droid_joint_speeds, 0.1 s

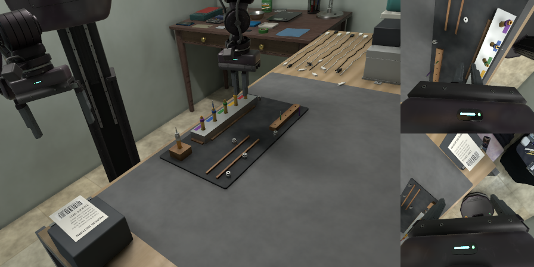R joints 10 -4 -24 113 2 -113 32, 460 -52 220, 16 7 -99, -16 -98 -10, 110. L joints 31 88 -56 110 -67 -10 -117, 340 426 124, 0 0 -100, -72 -69 0, 16. Torso joints 837. Base. Camera 1133 91 539, -82 20 -54, 31 94 -13

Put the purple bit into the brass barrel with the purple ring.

[0.00, 0.00, 0.00, 0.00, 0.00, 0.00, 0.00, 0.00, -0.03, -0.13, 0.00, -0.83, 0.09, 0.24, -0.73, 0.85, 0.000, 0.000, 0.000, 0.00]
